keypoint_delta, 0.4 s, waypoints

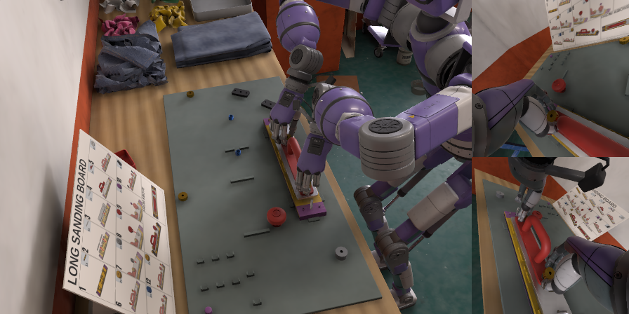R 90 846 942, 0 100 0, -64 0 -77, 22, tips 15 28 124, 24 66 125, 6 64 125, -10 40 66. L 125 844 761, 0 100 0, 40 0 92, 22, tips 15 -28 124, 23 -65 125, 6 -64 125, -10 -40 66. Base. Camera 915, -5 70 72, 100 7 0

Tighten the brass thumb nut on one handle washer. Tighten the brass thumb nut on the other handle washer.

R500501500494500483505500518t500505499i500497500m500497500r500500500 L500501499498499483501500522t501487496i499506498m500506498r500500498 B500500500
